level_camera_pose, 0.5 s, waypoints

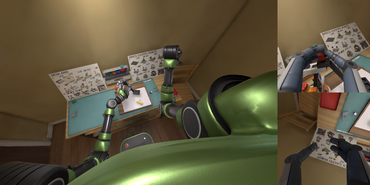R 253 526 577, 7 92 38, -80 28 -53, 34, tips 0 -26 145, 12 25 147, -12 25 146. L -113 653 478, 9 -2 100, 93 36 -8, 10, tips 0 14 145, 12 -7 143, -12 -20 147. Base. Camera 890, 0 87 50, 100 0 0
R563632394507592538420528447034t500500500i500500500m500500500 L472663369509498600593536492010t500500500i500500500m500500500 B500500500

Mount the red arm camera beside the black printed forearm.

L472667369509498600593536493000t500494498i500497502m500514495
